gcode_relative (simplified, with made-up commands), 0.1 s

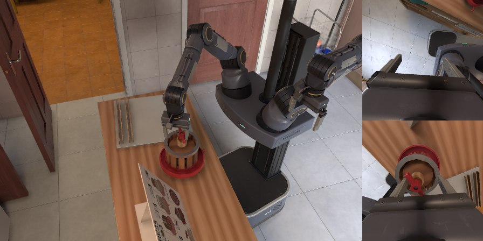R 536 36 211, -1 -1 -100, 74 -67 0, 80. L 180 360 404, 0 0 -100, 0 -100 0, 110. Base. Camera 1014 874 1233, -37 -62 -69, -85 52 0

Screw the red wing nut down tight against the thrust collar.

T1 G91 G1 X0.1 Y0.3 Z6.9 A0.0 B0.0 C0.6 S79.8
T2 G91 G1 X0.3 Y0.1 Z-0.1
